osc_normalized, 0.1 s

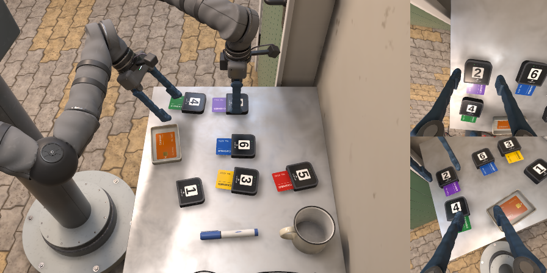R 515 79 887, 58 -7 -81, -12 -99 0, 70. L 690 155 867, 0 -1 -100, 12 -99 1, 82. Camera 778 -561 1702, -15 55 -82, 98 19 -5

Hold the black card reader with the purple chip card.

[0.000, 0.000, 0.000, 0.000, 0.000, 0.000, -0.12, 0.000, 0.000, 0.000, 0.000, 0.000, 0.000, -0.32]
